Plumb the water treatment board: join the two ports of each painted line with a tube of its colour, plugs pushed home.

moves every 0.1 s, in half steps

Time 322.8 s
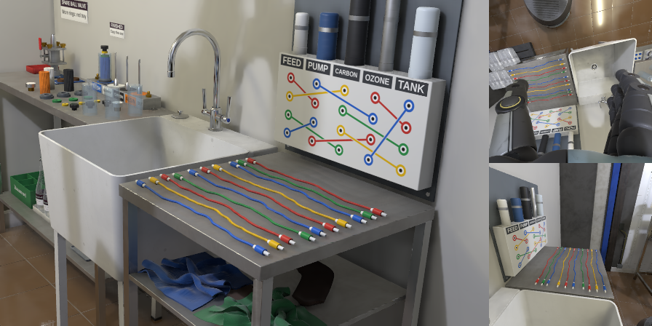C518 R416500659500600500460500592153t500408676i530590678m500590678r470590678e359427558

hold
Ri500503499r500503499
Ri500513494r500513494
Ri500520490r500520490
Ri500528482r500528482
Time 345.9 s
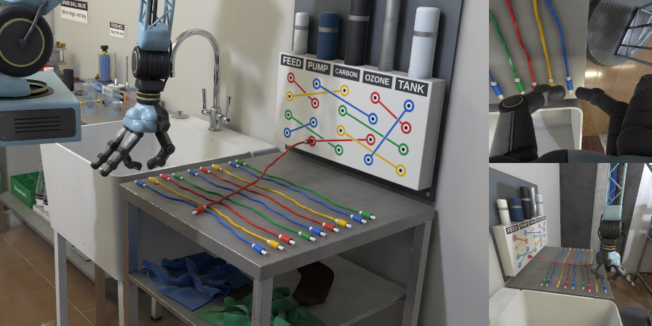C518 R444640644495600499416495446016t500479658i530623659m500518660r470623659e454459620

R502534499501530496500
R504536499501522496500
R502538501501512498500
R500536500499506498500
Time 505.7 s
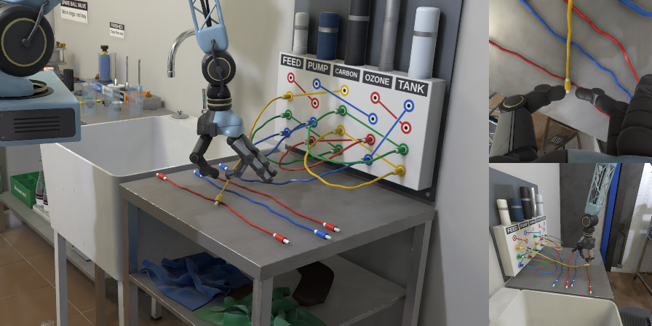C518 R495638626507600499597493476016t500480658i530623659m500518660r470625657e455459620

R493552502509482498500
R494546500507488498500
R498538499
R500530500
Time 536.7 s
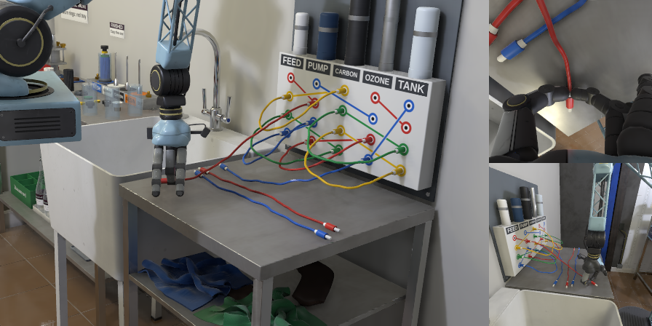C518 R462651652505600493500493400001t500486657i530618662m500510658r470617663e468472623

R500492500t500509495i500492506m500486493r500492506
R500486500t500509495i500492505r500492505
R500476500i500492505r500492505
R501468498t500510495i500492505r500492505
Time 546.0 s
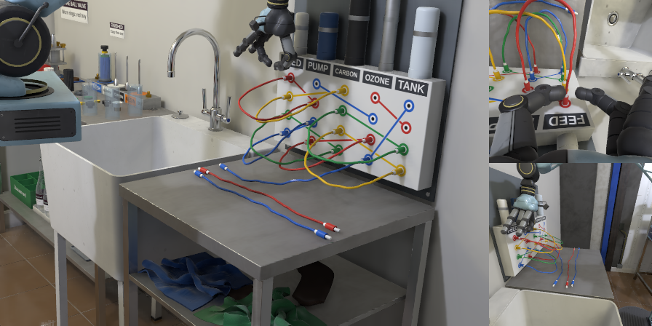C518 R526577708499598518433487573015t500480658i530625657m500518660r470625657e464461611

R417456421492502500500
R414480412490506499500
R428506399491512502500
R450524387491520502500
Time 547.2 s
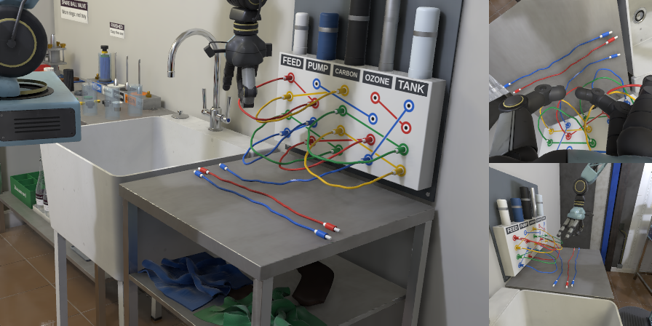C518 R509594637504600508487492599015t500480658i530625657m500518660r470625657e444438586

R537560390498542501500
R538560392498542501500
R542560394500544500500
R545560392500544500500
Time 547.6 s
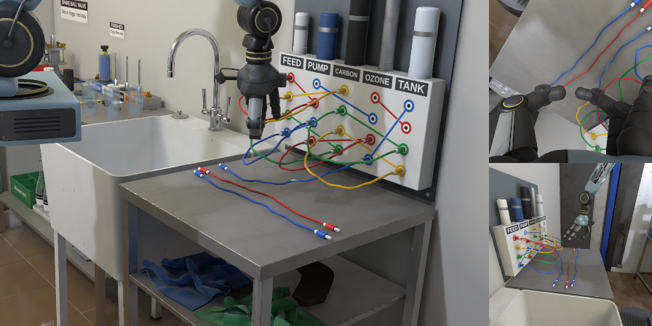C518 R517607613505600507520493598015t500480658i530625657m500518660r470625657e454443582

R548560395499544502500
R551560398500544500500
R555562399498544499500
R560562405500544500500
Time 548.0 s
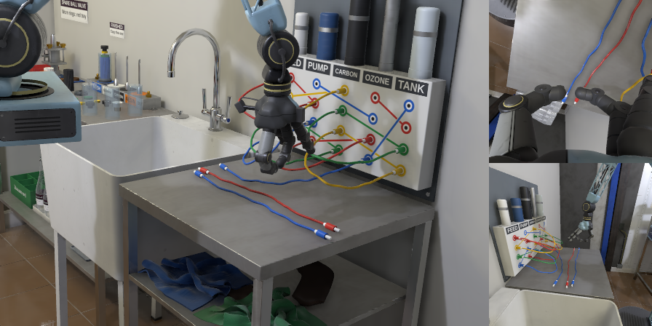C518 R529621590506600505552493585015t500480658i530625657m500518660r470625657e468452576

R572558426500542500500
R587552447500538500500
R587540480500528500500e553556518
R577526506499518498500e539546530
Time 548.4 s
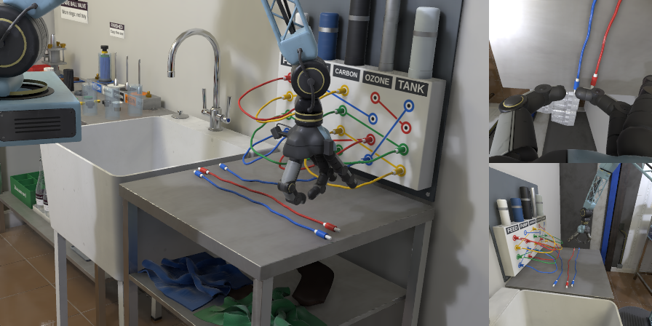C518 R546632578505600504574493567015t500480658i530625657m500518660r470625657e482465574

R548510514499508498500e520526523
R517502507
R501498502
hold
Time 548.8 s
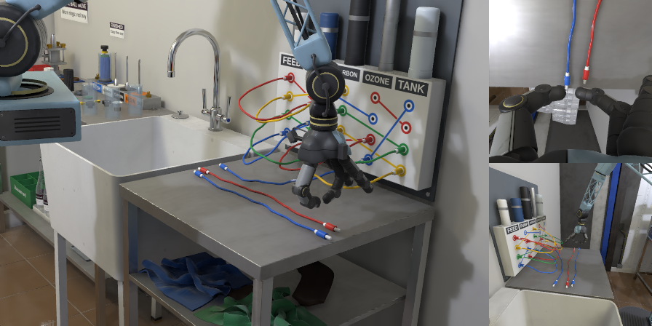C518 R552634579506600503577493564015t500480658i530625657m500518660r470625657e485468577

hold
hold
R498520501501498496500
R496542501502496492500
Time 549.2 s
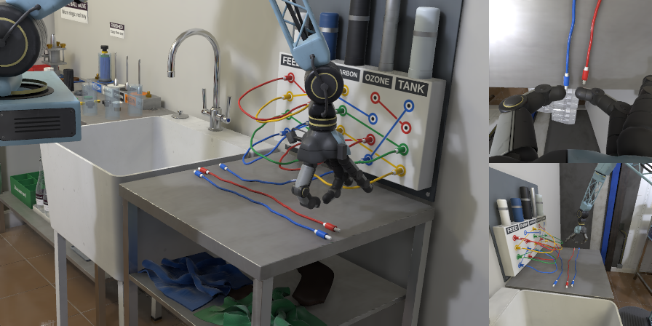C518 R552635580508600503576492565015t500480658i530625657m500518660r470625657e485469576

R494556500502496492500
R494556500504496493500
R496550501
R498542499
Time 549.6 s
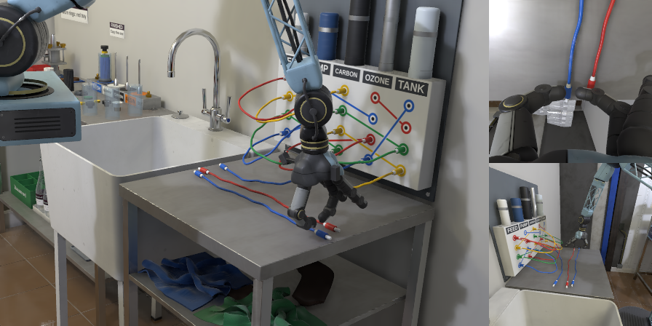C518 R551647580512599506574487566015t500480658i530625657m500518660r470625657e491475572

R500532500
R500524500
R500514500
hold
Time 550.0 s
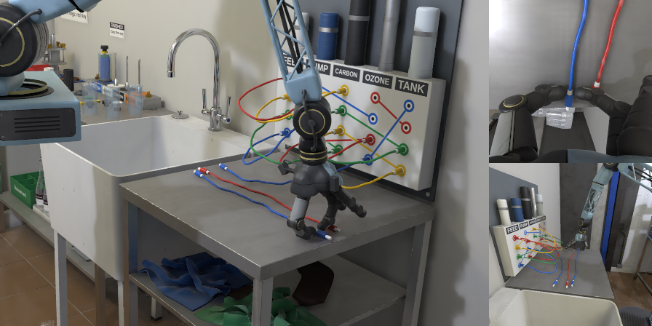C518 R551652580512599506574487566014t500481657i530625657m500517659r470625657e494479571

Rt500499501
Rm500501501
Rm500500501
Rt500503501m500497501
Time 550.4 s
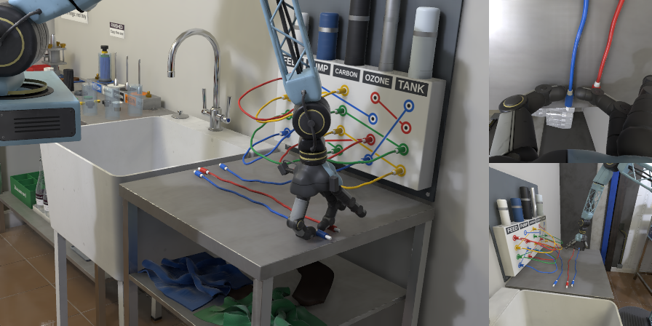C518 R551652580512599506574487566013t500481657i530625657m500517660r470625657e494479571

Rt500504501m500496501
Rm500496501
Rt500504500m500496500
Rt500504500m500499500
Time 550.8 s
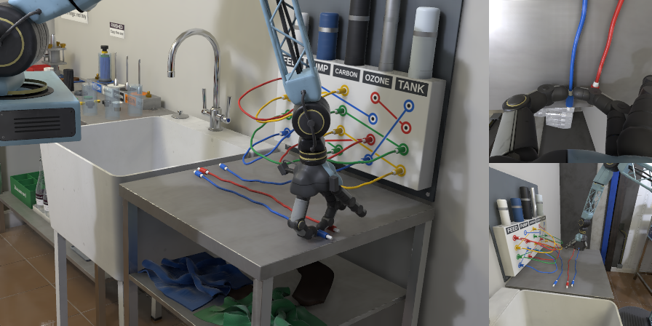C518 R551652580513599506573486566005t500485658i530625657m500513660r470625657e494479570

Rt500504497i500497502m500491495r500498501
Rt500511492i500494505m500480487r500495504
Rt500519486i500493506m500469477r500493506
Ri500492506r500492506
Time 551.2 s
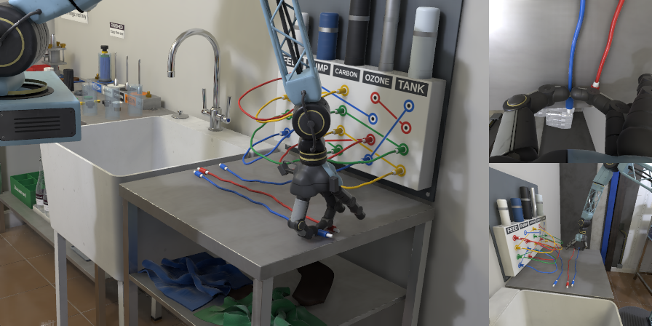C518 R551652580513599506573486566000t500487656i530619662m500510658r470620661e494479570

Ri500492506m500471479r500492506
Ri500492506r500492506
Rt500519488i500492505m500470478r500492505
R500496500i500492505r500492505
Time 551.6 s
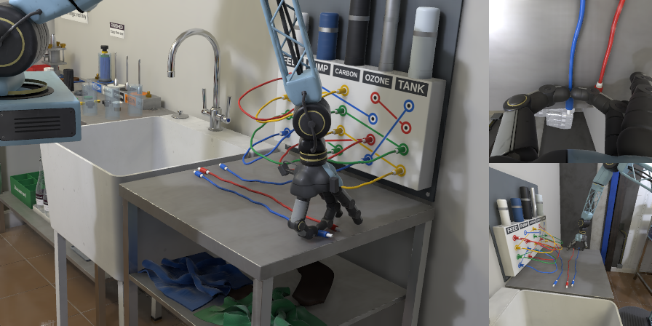C518 R551652580512599506574487566000t500487656i530609669m500510658r470609668e494479571

R500488500i500492505r500492505
R500478500t500517489i500492505m500472480r500492505
R500470500t500514492i500492505m500476485r500492505
R500460500t500511494i500491504m500481489r500491504
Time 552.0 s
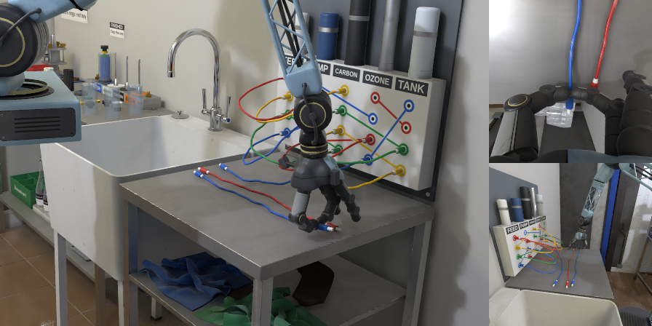C518 R551647580512599506574487566000t500487657i530600674m500510659r470600674e492476571

R500452500t500509495i500493503m500484491r500493504
R498466499t500510495i500496501r500495502
R500486500i500497501r500497501
R500500500i500499500r500499500
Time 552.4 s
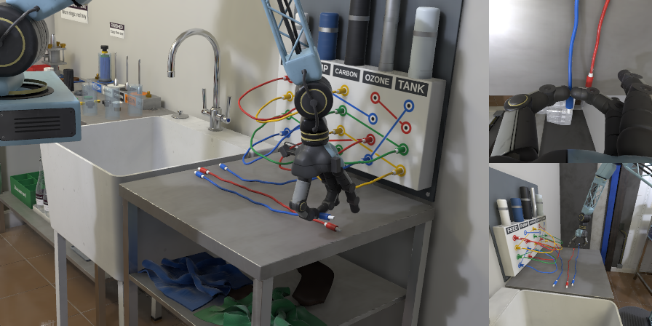C518 R551641580512599506574487566000t500487658i530593677m500510660r470593677e488471572

hold
R498498499i500501500
R493482502500494500500
R486460504500484500500
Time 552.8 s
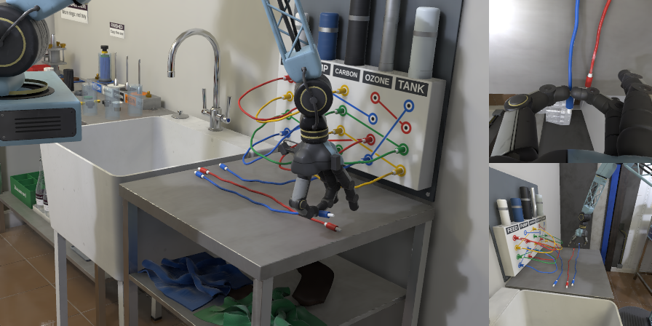C518 R550639580512599506571487569000t500487658i530594677m500510660r470594677e487470571

R477434506498474501500
R472418510498466501500t500512493m500481488
R472410523502452501500t500514491m500477485
R477410535505438497500t500516489m500474482
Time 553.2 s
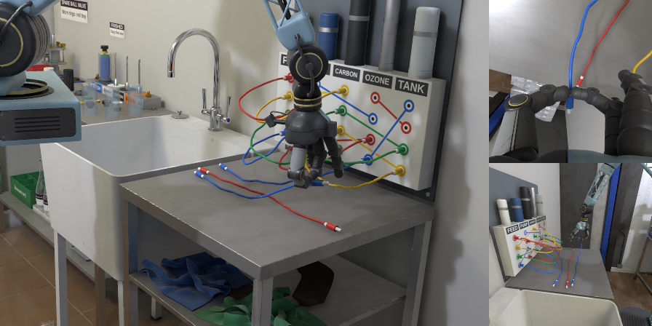C518 R544621584510599509546487588000t500487658i530594677m500510660r470594677e476458567

R487420544507430496500t500518488m500471479e455460449
R495434551509428497500t500520486m500469476
R502444555513428498500t500521485m500467474
R507448554515430498500
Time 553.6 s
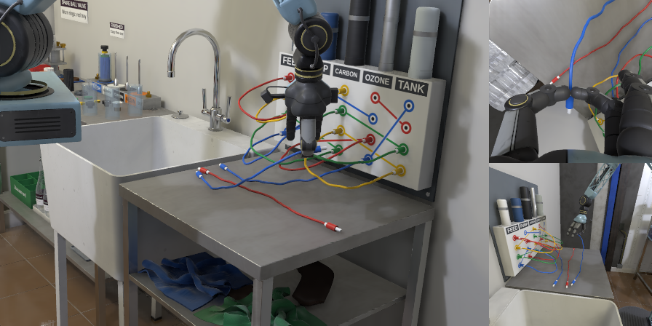C518 R543607595505598521494480598000t500488658i530594677m500510660r470594677e469452555

R510450557515430500500t500521485
R512452564516430503500
R530456574513434504500
R551462582513444504500
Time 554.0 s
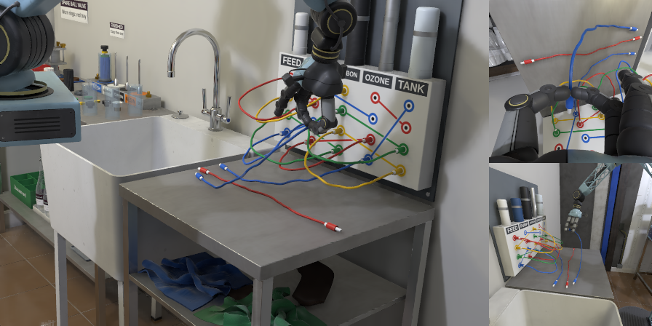C518 R548596610491595529448471580000t500488658i530594677m500510661r470594677e473456547

R570480588511462505500
R586498584510482507500
R591510579510494509500
R592516575509498511500
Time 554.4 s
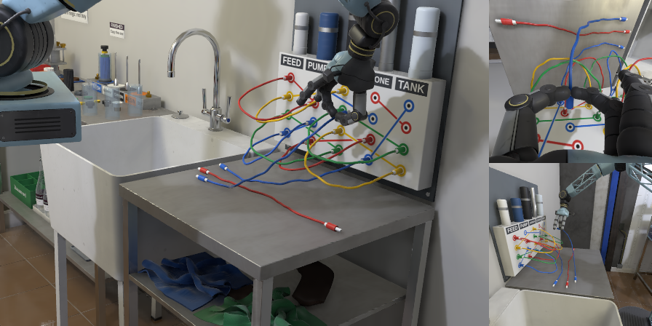C518 R566595628480592533440462570000t500488658i530594677m500510661r470594677e490473552

R585524571509500511500
R579536565508502509500
R562542558507502504500
R537544553
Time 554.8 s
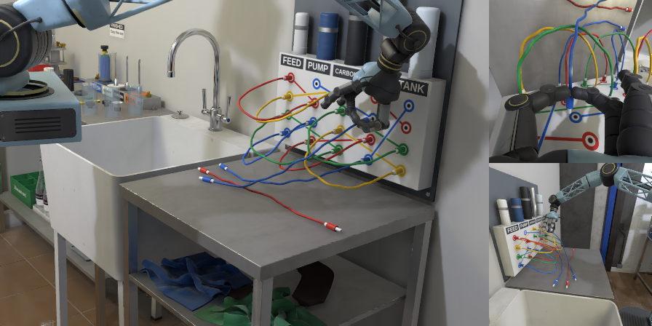C518 R581603641474589538442454568000t500488658i530594677m500510661r470594677e504496563

R513532548
R499510546
R497496532t500520486m500468476
R495496515t500517488i500496501m500473480r500497501
